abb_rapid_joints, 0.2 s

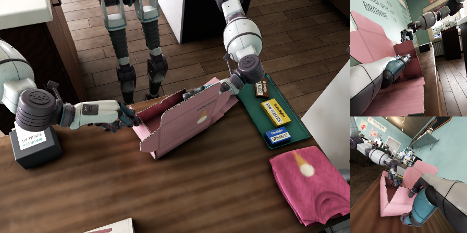R joints 49 58 -49 89 124 -52 -71, 656 -262 122, 7 42 -91, 32 85 42, 35, tips 21 20 153, 22 96 155, 9 54 92. L joints 30 23 -27 85 88 -64 -54, 615 27 -12, -11 -49 -86, -39 82 -42, 35, tips 72 -127 92, 37 -177 119, 6 -189 126. Torso joints 551. Base. Camera 1097 -327 835, -48 26 -84, 42 91 4
T_ROB_R: MoveAbsJ [48.7,57.6,-49.2,88.9,124.1,-52.1,-70.5], vmax, fine, tool0;
T_ROB_R: g_MoveTo 34.8;
T_ROB_R: Set_thumb [21.5,19.8,153.3];
T_ROB_R: Set_index [21.5,95.9,154.7];
T_ROB_R: Set_middle [8.8,54.0,92.5];
T_ROB_L: MoveAbsJ [30.3,23.3,-26.5,84.8,87.9,-63.6,-54.3], vmax, fine, tool0;
T_ROB_L: g_MoveTo 35.2;
T_ROB_L: Set_thumb [72.0,-127.5,92.2];
T_ROB_L: Set_index [37.4,-177.2,119.0];
T_ROB_L: Set_middle [5.9,-189.0,126.1];
Set_torso [550.9];
Set_base [0.0,0.0,0.0];

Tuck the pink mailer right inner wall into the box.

T_ROB_R: MoveAbsJ [50.2,54.7,-48.8,86.2,123.9,-58.2,-76.8], vmax, fine, tool0;
T_ROB_R: Set_thumb [21.6,20.0,153.3];
T_ROB_R: Set_index [21.3,95.6,154.8];
T_ROB_R: Set_middle [8.8,54.2,91.8];
T_ROB_L: MoveAbsJ [30.7,23.2,-26.9,84.0,87.4,-63.9,-53.3], vmax, fine, tool0;
T_ROB_L: g_MoveTo 34.0;
T_ROB_L: Set_thumb [69.9,-127.8,93.9];
T_ROB_L: Set_index [37.4,-176.9,119.2];
T_ROB_L: Set_middle [3.5,-187.1,128.2];
Set_base [0.0,0.1,0.0];
